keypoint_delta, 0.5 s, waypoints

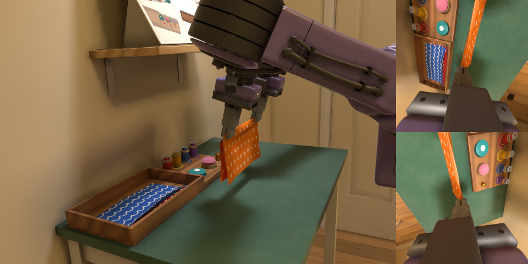R 156 197 932, -22 97 13, -84 -25 47, 2. L 61 196 765, -22 97 14, 84 26 -48, 2. Base. Camera 373, -1 24 97, 100 5 0

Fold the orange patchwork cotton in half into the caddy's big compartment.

R448502420477494510486493506 L447502420480495511488494506 B500500500
